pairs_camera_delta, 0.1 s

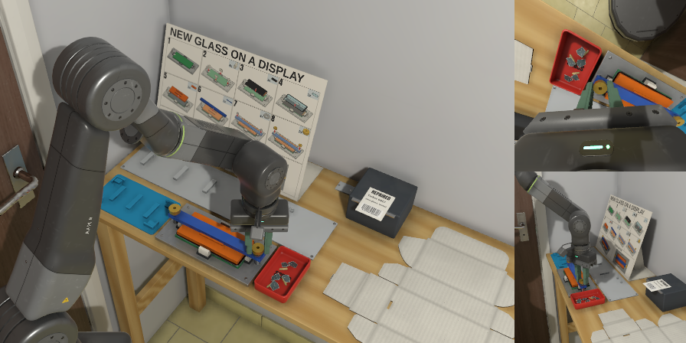R 2 155 1273, -2 72 70, -100 0 -3, 25. Camera 1051, 2 -72 -69

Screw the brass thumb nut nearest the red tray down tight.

position x=+0 y=+0 z=+0 rotation rx=-1.1 ry=+21.0 rz=+20.7 grip=-10
